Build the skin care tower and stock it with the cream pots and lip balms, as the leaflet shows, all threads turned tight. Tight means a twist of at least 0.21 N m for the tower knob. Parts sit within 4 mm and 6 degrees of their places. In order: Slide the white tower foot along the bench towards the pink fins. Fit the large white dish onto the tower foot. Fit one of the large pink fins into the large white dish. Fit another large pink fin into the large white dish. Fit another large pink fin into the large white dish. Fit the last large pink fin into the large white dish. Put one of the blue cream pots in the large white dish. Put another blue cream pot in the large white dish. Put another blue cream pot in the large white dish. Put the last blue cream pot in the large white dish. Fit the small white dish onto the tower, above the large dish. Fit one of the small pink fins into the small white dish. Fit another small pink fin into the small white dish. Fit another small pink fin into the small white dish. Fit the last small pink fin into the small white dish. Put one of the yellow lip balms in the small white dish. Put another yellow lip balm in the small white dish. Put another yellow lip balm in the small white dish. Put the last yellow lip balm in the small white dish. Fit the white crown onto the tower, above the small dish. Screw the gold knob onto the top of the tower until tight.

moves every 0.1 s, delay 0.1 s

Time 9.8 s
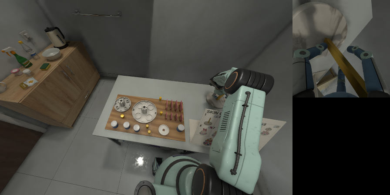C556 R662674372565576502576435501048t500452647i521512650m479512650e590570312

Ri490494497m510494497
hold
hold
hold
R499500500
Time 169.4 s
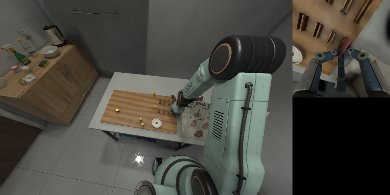C556 R556683335501600507599500486009t500488647i512506647m489506647e554538303

Ri495497499m501500499
Ri494496499
Rt500505498i497498498m505497497
Rt500509496i494496496m509494496
Rt500510495i494495495m510493495
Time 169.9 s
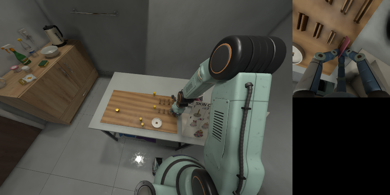C556 R556683335501600507599500486004t500488647i507505647m492505647e554538303

Rt500509496i493495495
Rt500508496m507493495
hold
hold
R500491500
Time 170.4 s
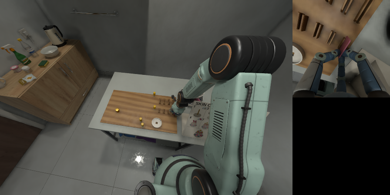C556 R556683335501600507599500486001t500490647i507505646m494505646e554538303

R500480500
R500473501500502500500
R501471505500505500500
R502465515500513500500i494494496m506493496
R503460525500522501500
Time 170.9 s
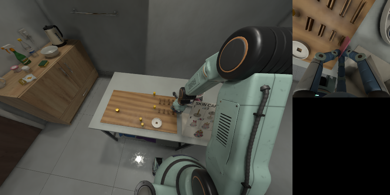C556 R556672336501600508598500483001t500490647i507505646m494504646e554531296

R508458533500528501500
R514458537500531501500
R523461537500532501500
R531465535501531501500
R536468534501530500500
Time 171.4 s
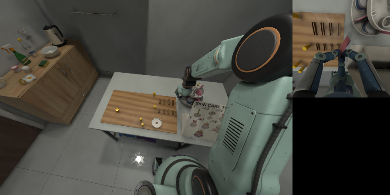C556 R563650353503600507577502436001t500490647i507504646m494504647e556525290

R538472532501529500500
R538480530501525500500
R535487526500520500500t500509496m505492496
R526495520500512499500
R516499513501505499500
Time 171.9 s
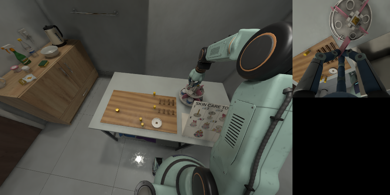C556 R582637370505600505537503407001t500490647i507504646m494504647e563530294

R507500506
hold
hold
hold
hold
R500501500500499501500
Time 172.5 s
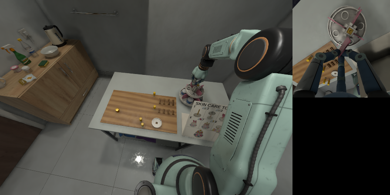C556 R587637374506600506533504406001t500490647i507504646m493504647e565532296

R500502500499499502500
R500505500
R500507500500500501500
R500509500
R501512500
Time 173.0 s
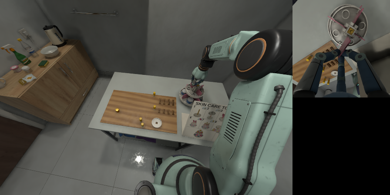C556 R587639374504600505534504406001t500490647i507504646m493504647e566533297

R501518500
R501523500t500510495i495494496m505493497
R501524500
R501521500
R500517500
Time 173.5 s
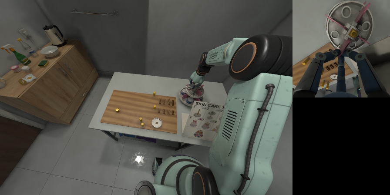C556 R587649374504600505534504406001t500490647i507504646m493504647e567537301

R500513501
R500511500
R500509500
R501505500
hold
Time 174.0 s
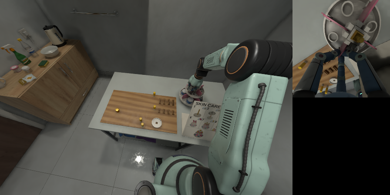C556 R587656374504600505534504406001t500490647i507504646m494504647e568541304

Ri496494497
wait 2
Rt500505497i498497498m502497498
Rt500499500i499500500m500499500
Rt500498500i502501500m498501500
Rt500496500i504502500m496502500
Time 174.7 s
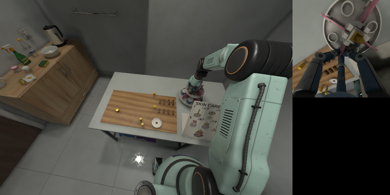C556 R587656374504600505534504406003t500488647i507505647m493504647e568541304

Rt500495500i505503500m493504500
Rt500496499i505502500
Rt500499499
Rt500501499m499500499
hold
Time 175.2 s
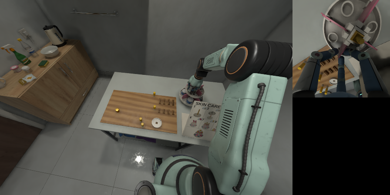C556 R587657374504600505534504406015t500483647i513507646m486508647e568541304

Rt500501500
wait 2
R499493500t500490500i509505500m491505500
R499485500500499500500
R497482498500498500500t500492500
R493483495500496500500
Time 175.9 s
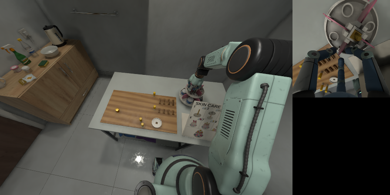C556 R587652374504600506535504406030t500476646i520511646m480511646e567539303

R483483490499492500500i501501500
R473484484499487500500
R463488477499483501500
R454493471499480501500
R450501468498479501500
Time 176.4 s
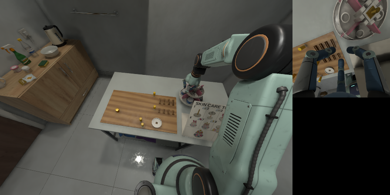C556 R573645365502600505555503416034t500475647i522512646m478512646e561530295

R448508467498480501500
R448514469499483500500
R448517469499484500500
R449518469498485501500
R449520468498485501500
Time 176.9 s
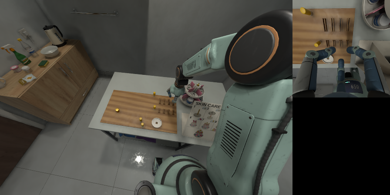C556 R545650348501600504580502440034t500475647i522512646m478512646e549523287

R449521469499485501500
R450521469499486501500
R449521468499486501500
R449521468499485500500
R450520468499484500500
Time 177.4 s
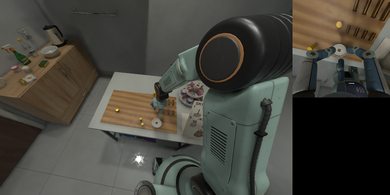C556 R517662330500600502593501465034t500475647i522512646m478512646e535524287

R451520467499483501500
R456520469499486501500
R464519473499490500500
R474516479499493500500
R484511486
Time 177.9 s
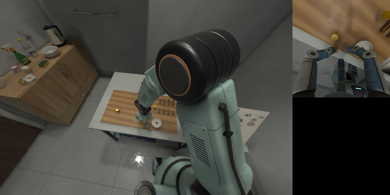C556 R494672314501600501599499490034t500475647i522512646m478512646e518530286

R493505494
hold
hold
hold
hold
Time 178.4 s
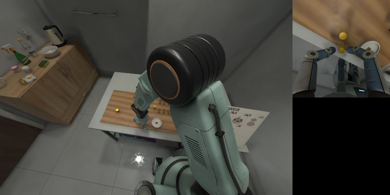C556 R491674311500600501600500491034t500475647i522512646m478512646e514532286

R500507500
R500514499
R500515500
R500512500
R500507500
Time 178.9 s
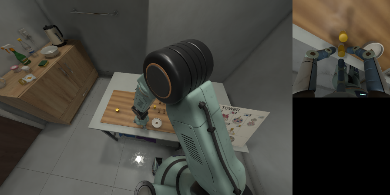C556 R491680311500600500600500491034t500475647i522512646m478512646e512535289

hold
hold
Rt500505500i496498500m504498500
hold
Rt500505500i496498500
Rt500505500i496498500m504498500
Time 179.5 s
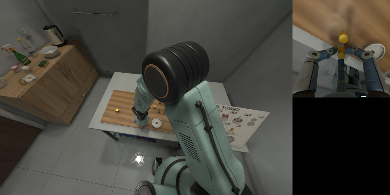C556 R491681311500600500600500491027t500479647i519511647m481511646e511536290

Rt500505500i496498500m504498500
Rt500505500i496498500
Rt500505500i496497500m504498500
Rt500500499i500499500m504498500
Rt500502499i498498499m501499499
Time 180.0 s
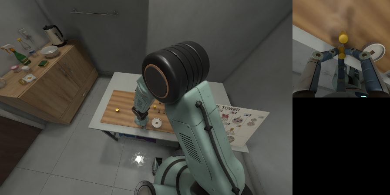C556 R491681311500600500600500491017t500485647i515509647m485509647e511536290

Rt500505497i493496496m505497497
Rt500506498
hold
hold
R500495500
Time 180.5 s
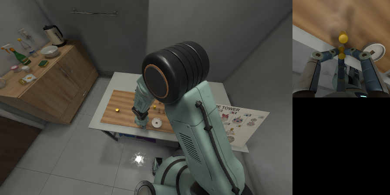C556 R491681311500600500600500491016t500485646i514509646m486508646e511536290

R501490500
R504489502
R509490504500499501500
R518485509500497500500
R527478514500496500500
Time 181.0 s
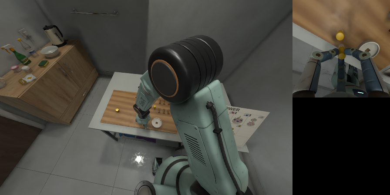C556 R494676312500600500600500492016t500485647i514509646m486508646e515533288

R536473519499495500500
R543469522499494500500
R546468524500494500500
R547470524500494499500t500506498i493495497m506497497
R548471525500494499500t500506497i492494496m507496496
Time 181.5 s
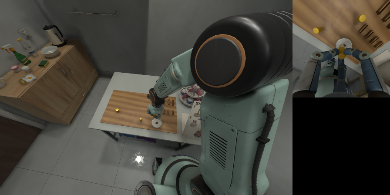C556 R515660323499600500600501502016t500485647i514509646m486508646e532523284

R548472526500494499500
R548474528500494499500t500506497
R548476529500495499500
R548477529500495499500
R549478530500495499500
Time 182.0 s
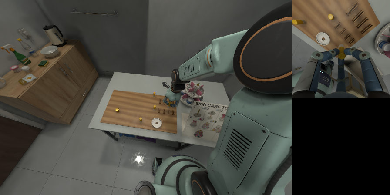C556 R541646338499600500599501513016t500485646i514508647m486508646e547519280

R550480530500495499500
R550482529500495499500
R551484528500494499500
R553486527500494499500
R555489525501493499500
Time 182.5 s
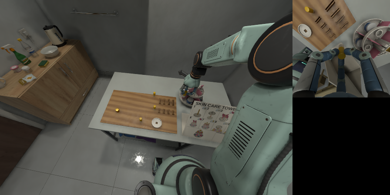C556 R569635354500600499597501523016t500485646i514508647m486508646e557521284

R556492523501493499500
R557497520500493499500
R555503518500493499500
R549512517501493499500
R542519517501494499500
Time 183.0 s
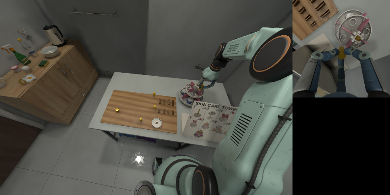C556 R600634365500600499593500536016t500485646i514508647m486508646e570530292

R530525516500496500500
R521528515
R512524513501499499500
R506517508
R502510504i493495496m505497498
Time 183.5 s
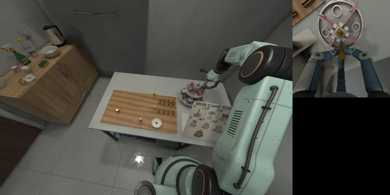C556 R612646373500600499591500541016t500485646i514508647m486508646e580544302

Rt500504498i494496497m504498499
hold
hold
hold
R499501500501500500500
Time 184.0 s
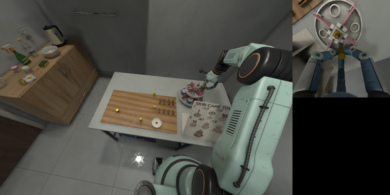C556 R613648374500600500591500541016t500485646i514509646m485508646e581546303

R499502500502500500500
R499505500
R500508500
R500510500
R500509500
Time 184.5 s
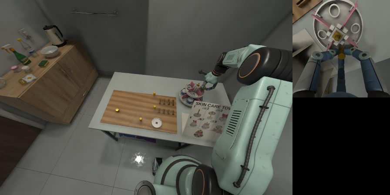C556 R613651374500600502591499541016t500485646i514509646m485508646e581546303

R500509500
R500508500
R500505500
hold
Rt500505498m505497497
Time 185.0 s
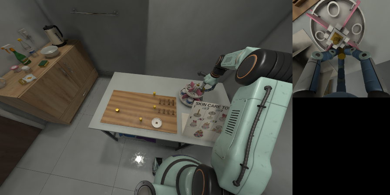C556 R613654374500600502591499541016t500485646i514509646m486508646e581548305

Rt500506498i493495497m506496497
Ri492494496m507496497
Rt500507497
hold
Ri492495496
Rt500505498i494496497m505497498
Rt500502499i498499499m502499499
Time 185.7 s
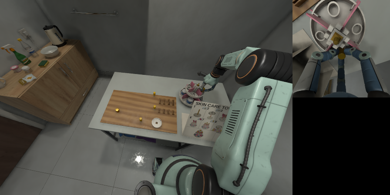C556 R613654374500600502591499541016t500485647i515509647m486508646e581548305

Rt500499500i501500500m499500500
Rt500497500i503501500m497502500
Rt500495500i504502500m496502500
hold
Rt500496500
Rm499501500
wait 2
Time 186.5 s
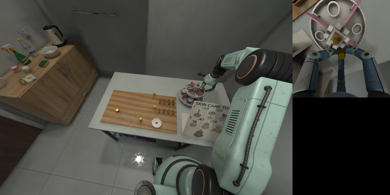C556 R613654374500600502591499541027t500478647i519511647m482510646e581548305

R500490500
R499480499
R494475496500498500500
R488475493500496500500
R479477487499492500500
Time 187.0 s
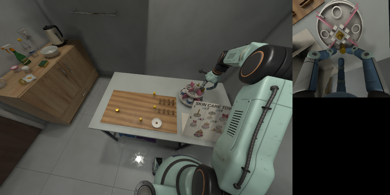C556 R611646373501600502590499543027t500478647i519511647m482511646e580544302

R468480481499488500500
R457487477499485500500
R448495476499482501500
R443505481499482501500
R442512487500483500500
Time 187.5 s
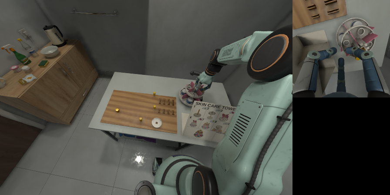C556 R589639362500600501576499565027t500478647i519511647m482511646e569530293

R441519491500484500500
R441523494499485500500
R442525495499486501500
R444525495500486501500
R444527493500486500500
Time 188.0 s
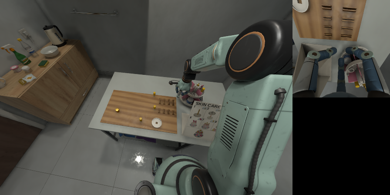C556 R557651357500600501553499584027t500478647i519511647m482511646e555528293

R444528491500487500500
R444529489500487501500
R448528487500489501500
R452529487500491501500
R459527490500492501500
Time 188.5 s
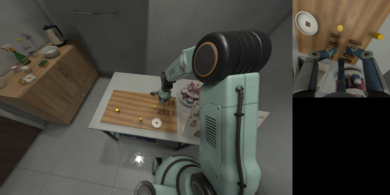C556 R527666351501600501532499595027t500478647i519511647m482511646e540534299

R471522493
R483514496500498500500
R492507499
R498502500
hold
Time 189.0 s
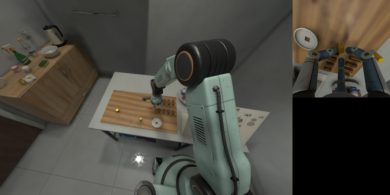C556 R516675349501600500526499597027t500478647i519511647m482511646e531540302

hold
hold
R500507500t500497500i503502500m497502501
R500514500
R500516500
R500512500
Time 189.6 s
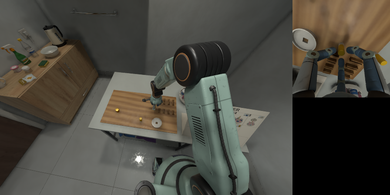C556 R516678349501600500526500597032t500476647i521512647m479512647e531542304

R500506500
R500502500
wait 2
Rt500505500i495497500m505497500
hold
Rt500505500m505497500
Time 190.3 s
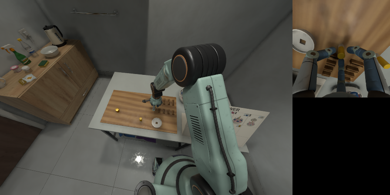C556 R516681349500600500526500597032t500476647i521512647m479512647e530544305

Rt500505500i495497500m505497500
Rt500505500i495497500m505497500
Rt500505500i495497500m505497500
Rt500501500i499499499m502499499
Rt500503498i495497497m506497497
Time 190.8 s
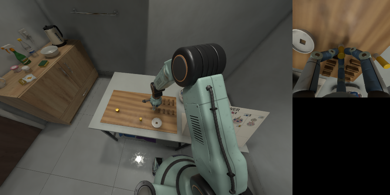C556 R516681349500600500526499597017t500483647i515508647m486508648e530544305

Rt500507496i491495494m510494494
hold
Ri491496496m509495495
hold
Ri492496497
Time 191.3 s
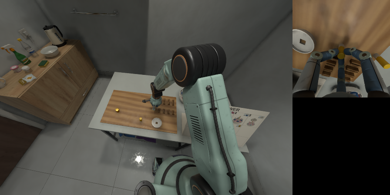C556 R516681349500600500526499597015t500484646i514508646m487508647e530544305

hold
hold
R500495500
R500490500
R503488502500499500500
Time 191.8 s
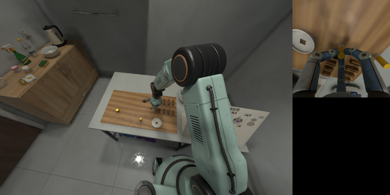C556 R516680349500600500526499597016t500484646i514508647m487508647e530544305

R508486505500498500500
R516479510500496500500
R524472515499493500500
R533466520499491500500
R540465522500491500500
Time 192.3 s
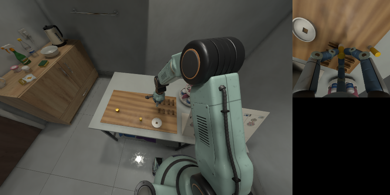C556 R522670353500600500520500598016t500484646i514508647m487508647e536538302

R544469523500491500500
R548473523500492500500
R550479522500493499500m508494496
R552481522500493499500
R553483523499493499500
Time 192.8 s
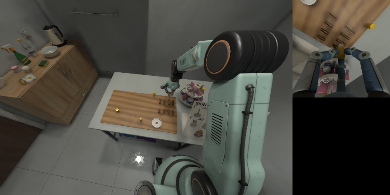C556 R547654365500600500504500600016t500484646i514508647m487508647e549534300

R553484524500492499500
R552487525500489499500
R551489525500487499500
R547496524500488499500
R540503520500491499500
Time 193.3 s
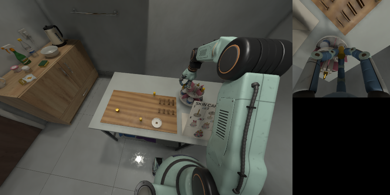C556 R576645379501600499485501599016t500484646i514508647m487508647e562541305

R529507514500494499500
R518507508
R508504503
hold
hold
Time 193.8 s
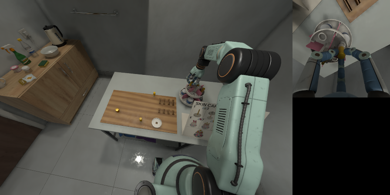C556 R590648385502600499476501597016t500484646i514508647m487507647e569549309

hold
R500501500
hold
hold
hold
R500501500501500501500
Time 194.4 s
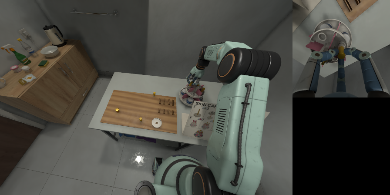C556 R590648385502600499476501597016t500484646i514508647m487507647e569549309

R500503500502499501500i492495496
R500506500
R500508500501500500500
R500509500
R500509500
